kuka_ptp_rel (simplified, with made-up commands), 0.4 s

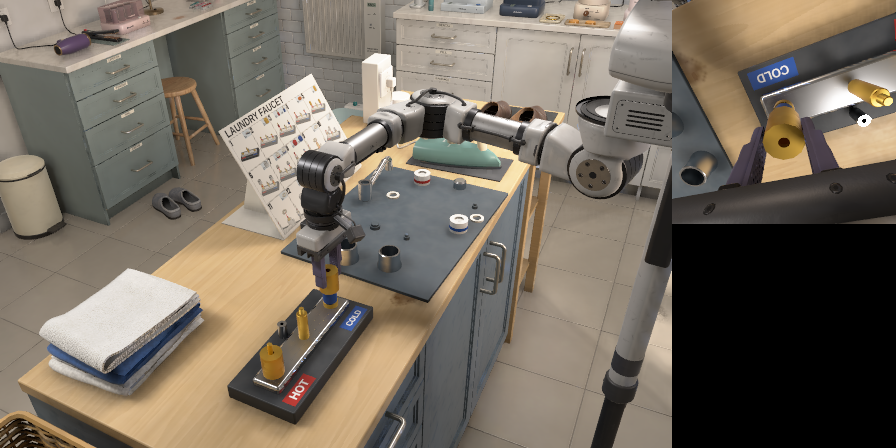R joints 10 94 -86 98 -85 94 -88, 643 332 122, 0 -1 -100, 6 100 -1, 37. Torso joints 676. Base. Camera 106 1108 838, 46 -70 -54, -85 -52 -5

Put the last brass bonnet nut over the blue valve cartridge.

PTP_REL {A1 0.01, A2 -0.53, A3 -0.61, A4 0.10, A5 -0.61, A6 -0.53, A7 0.03}
GRIP(27.4)
